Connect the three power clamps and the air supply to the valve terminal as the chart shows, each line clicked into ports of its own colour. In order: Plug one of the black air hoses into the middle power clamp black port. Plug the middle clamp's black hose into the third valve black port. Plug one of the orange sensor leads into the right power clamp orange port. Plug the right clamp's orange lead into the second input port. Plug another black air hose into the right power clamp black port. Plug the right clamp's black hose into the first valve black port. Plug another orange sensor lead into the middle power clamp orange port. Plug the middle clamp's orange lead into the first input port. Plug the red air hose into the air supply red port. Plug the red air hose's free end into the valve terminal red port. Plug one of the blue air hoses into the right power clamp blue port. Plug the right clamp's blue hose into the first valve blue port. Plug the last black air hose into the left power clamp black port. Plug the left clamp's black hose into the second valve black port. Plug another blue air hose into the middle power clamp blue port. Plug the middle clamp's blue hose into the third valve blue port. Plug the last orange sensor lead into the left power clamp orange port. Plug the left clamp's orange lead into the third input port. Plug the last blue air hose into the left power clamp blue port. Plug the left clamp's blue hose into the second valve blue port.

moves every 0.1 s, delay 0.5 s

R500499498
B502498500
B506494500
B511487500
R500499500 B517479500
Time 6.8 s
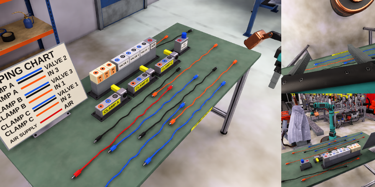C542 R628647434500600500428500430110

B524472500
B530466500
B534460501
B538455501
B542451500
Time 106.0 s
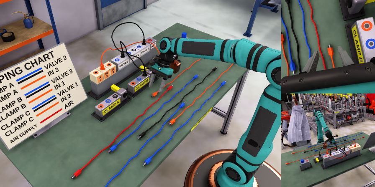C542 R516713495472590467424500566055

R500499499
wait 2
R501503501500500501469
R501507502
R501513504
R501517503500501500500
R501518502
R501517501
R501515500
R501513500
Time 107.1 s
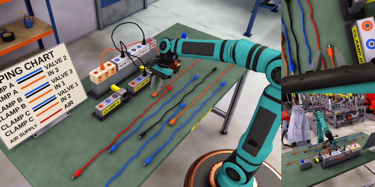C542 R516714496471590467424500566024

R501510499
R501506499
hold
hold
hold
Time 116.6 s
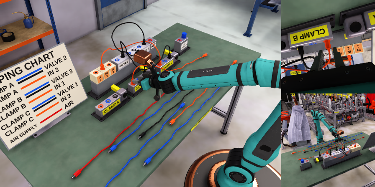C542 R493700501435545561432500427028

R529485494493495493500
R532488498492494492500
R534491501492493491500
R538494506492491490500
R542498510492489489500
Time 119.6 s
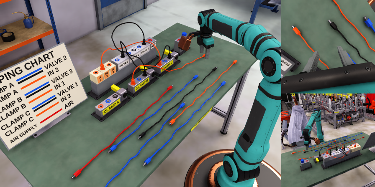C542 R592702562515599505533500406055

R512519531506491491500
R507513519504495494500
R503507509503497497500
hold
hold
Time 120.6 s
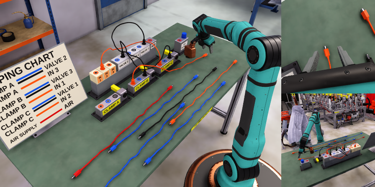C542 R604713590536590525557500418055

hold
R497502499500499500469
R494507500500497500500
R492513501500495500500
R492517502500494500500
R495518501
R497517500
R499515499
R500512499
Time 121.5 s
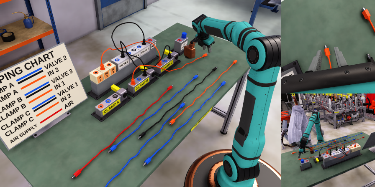C542 R603714590536590525558500419024

R500509499
R500505499
R500502499
hold
R500499499500500500476
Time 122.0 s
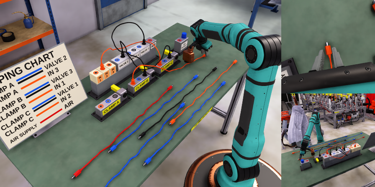C542 R601721591534590527562500421024

hold
R500499499
hold
hold
hold
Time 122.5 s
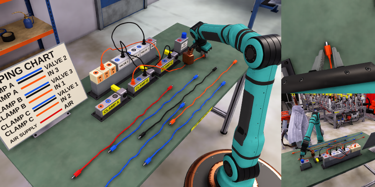C542 R601724591534590527562500421024

R500492496500501501500
R500483492499502502500
R499467482498504504500
R498454473496507506500
R495447462494510509500
R492446454492512511500
R485450449492514513500
R476455446492515514500
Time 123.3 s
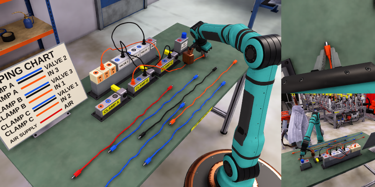C542 R601721590534590526561500421017

R463463447492516515500
R453469449492516516500
R445476452493516516500
R441479454494515517500
R439482455495515517500
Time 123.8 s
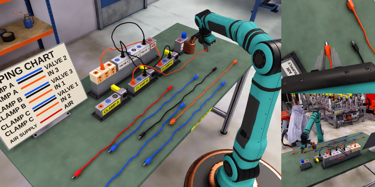C542 R598702574524596514549501413017

R438482456495515517500
R437483456496515517500
R437483456497515517500
R437483456498515517500
R438483456498515517500
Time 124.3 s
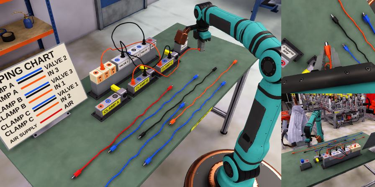C542 R578691555505600502528501404017

R438483457499515517500
R439483457500514517500
R439483457501514517500
R439483457502514517500
R439483457502515517500
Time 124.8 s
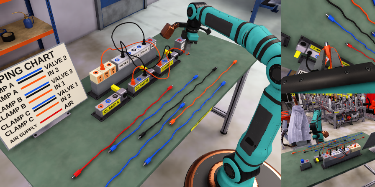C542 R554684538483598499508500400017

R439483457502515517500
R440483457503515517500
R440484458504514517500
R441483458505514517500
R441483458505514516500
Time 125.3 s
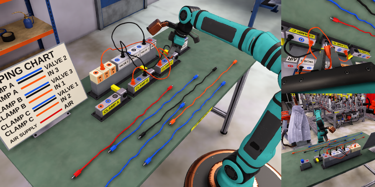C542 R529678521462592505487501401017

R440483460506514516500
R439483462507514515500
R436483467507514516500
R434484473508514515500
R430485482509514515500
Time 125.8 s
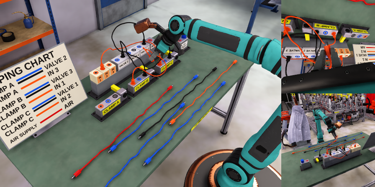C542 R505671504445581519467500406017

R428487491509514515500
R428494501510512515500
R431504509510511515500
R437518517510508513500
R445530523508505511500
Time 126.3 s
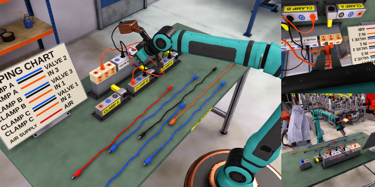C542 R481665492437567539448501414017

R455536526506502507500
R465537526504501505500
R476530521
R485521514
R492511507
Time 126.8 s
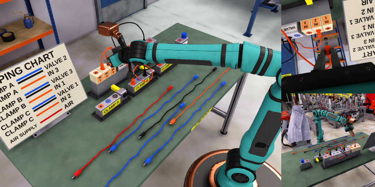C542 R453666494433548557435500424017

hold
R500500501
hold
hold
hold
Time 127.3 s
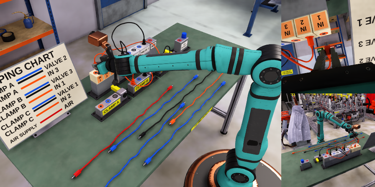C542 R440679502432542560434500425017

hold
R503498501
hold
hold
R502498501
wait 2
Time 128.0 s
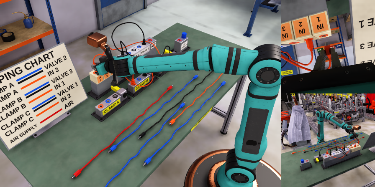C542 R439680503432542560434500425017

R502506500
R502513501
R502515501
R501512501
R501508500
R501506500
hold
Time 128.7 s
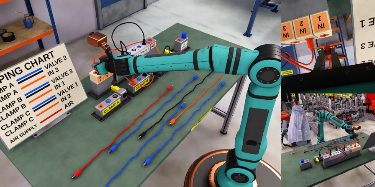C542 R440680503432542560434500425017

R502502500
hold
hold
hold
R502503500
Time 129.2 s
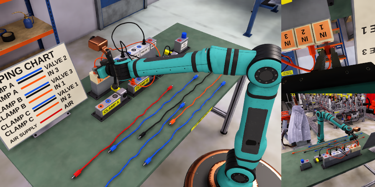C542 R440685503432541560434500425017

R502506500
R502509500
R502511500500500499500
hold
hold
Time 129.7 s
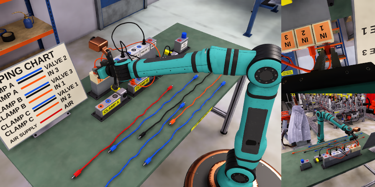C542 R440685503431541560434499425017

hold
hold
hold
R502502501
R502498501
